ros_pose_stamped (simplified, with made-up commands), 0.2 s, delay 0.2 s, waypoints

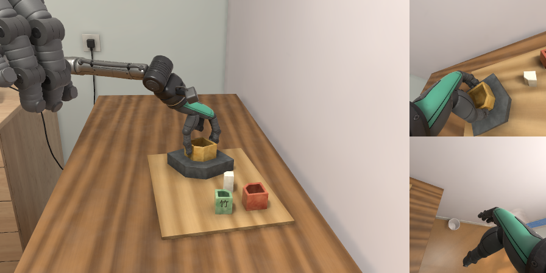R 496 32 1181, 0 0 -100, 100 0 0, 96, tips 15 -12 123, 21 106 124, 4 106 125, -13 107 122, -28 104 102. L 474 617 869, 1 1 -100, -59 -81 -2, 52, tips 17 -11 125, 24 -78 125, 6 -78 125, -10 -43 56, -22 -41 51. Base. Camera 724 -172 1252, -27 88 -40, 95 30 3
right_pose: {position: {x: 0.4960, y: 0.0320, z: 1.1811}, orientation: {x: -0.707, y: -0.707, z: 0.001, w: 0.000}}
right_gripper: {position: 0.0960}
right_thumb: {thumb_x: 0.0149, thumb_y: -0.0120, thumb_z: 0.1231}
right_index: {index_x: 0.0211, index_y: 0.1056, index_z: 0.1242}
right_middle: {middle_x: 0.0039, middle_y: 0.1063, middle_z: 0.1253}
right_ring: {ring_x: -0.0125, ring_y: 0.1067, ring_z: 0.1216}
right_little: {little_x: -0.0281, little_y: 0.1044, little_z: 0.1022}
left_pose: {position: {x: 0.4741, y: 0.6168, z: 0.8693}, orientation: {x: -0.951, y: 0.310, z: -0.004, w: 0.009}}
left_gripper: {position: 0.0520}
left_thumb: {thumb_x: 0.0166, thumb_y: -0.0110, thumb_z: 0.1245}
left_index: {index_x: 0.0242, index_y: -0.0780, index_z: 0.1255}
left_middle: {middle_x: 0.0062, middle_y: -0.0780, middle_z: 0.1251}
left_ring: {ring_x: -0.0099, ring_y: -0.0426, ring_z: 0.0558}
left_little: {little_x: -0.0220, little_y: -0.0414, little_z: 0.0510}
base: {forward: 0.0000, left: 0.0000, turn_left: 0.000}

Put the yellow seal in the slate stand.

right_pose: {position: {x: 0.4955, y: 0.0318, z: 1.1812}, orientation: {x: -0.707, y: -0.707, z: 0.000, w: 0.000}}
left_pose: {position: {x: 0.4735, y: 0.6164, z: 0.8628}, orientation: {x: -0.949, y: 0.315, z: -0.006, w: 0.008}}
left_gripper: {position: 0.0375}
left_thumb: {thumb_x: 0.0176, thumb_y: -0.0450, thumb_z: 0.1175}
left_index: {index_x: 0.0226, index_y: -0.0611, index_z: 0.1225}
left_middle: {middle_x: 0.0057, middle_y: -0.0637, middle_z: 0.1212}
left_ring: {ring_x: -0.0099, ring_y: -0.0428, ring_z: 0.0554}
left_little: {little_x: -0.0213, little_y: -0.0405, little_z: 0.0517}
base: {forward: -0.0002, left: 0.0002, turn_left: 0.000}
